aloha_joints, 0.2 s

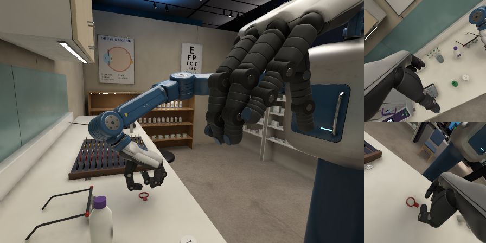R joints 87 24 -107 65 -60 101 39, 726 -184 45, -1 3 -100, -100 1 1, 12, tips 24 43 155, 25 90 157, 9 62 105, -14 57 94, -30 55 84. L joints 94 59 -69 128 71 -93 66, 630 240 371, 0 0 -100, -100 0 0, 136, tips 21 16 175, 30 -149 177, 6 -149 178, -18 -150 173, -40 -147 146. Torso joints 457. Camera 842 454 421, -35 -92 -19, -94 35 4
[1.633, 1.029, -1.212, 2.237, 1.245, -1.631, 1.144, 1.00, 0.021, 0.016, 0.175, 0.030, -0.149, 0.177, 0.006, -0.149, 0.178, -0.018, -0.150, 0.173, -0.040, -0.147, 0.146, 1.519, 0.421, -1.865, 1.136, -1.042, 1.756, 0.678, 0.09, 0.024, 0.043, 0.155, 0.025, 0.090, 0.157, 0.009, 0.062, 0.105, -0.014, 0.057, 0.094, -0.030, 0.055, 0.084, 0.457]

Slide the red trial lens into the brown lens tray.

[1.633, 1.030, -1.212, 2.238, 1.245, -1.630, 1.145, 1.00, 0.021, 0.016, 0.175, 0.030, -0.149, 0.177, 0.006, -0.149, 0.178, -0.018, -0.150, 0.173, -0.040, -0.147, 0.146, 1.510, 0.411, -1.873, 1.132, -1.061, 1.750, 0.658, 0.09, 0.024, 0.042, 0.155, 0.025, 0.090, 0.157, 0.009, 0.062, 0.106, -0.014, 0.057, 0.093, -0.030, 0.055, 0.084, 0.457]
